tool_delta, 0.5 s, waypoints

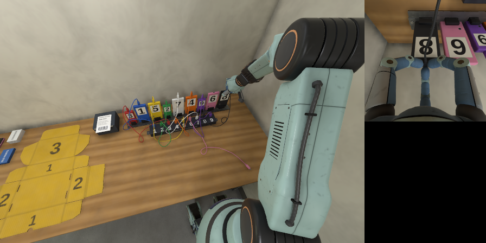R 269 570 630, -12 86 49, -94 -25 21, 9, tips 0 -13 132, 11 8 132, -9 5 129. Base. Camera 1509, 0 81 58, 100 0 0

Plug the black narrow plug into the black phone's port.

R504497504517491496508t500496500i503501500m496502501 B500500500
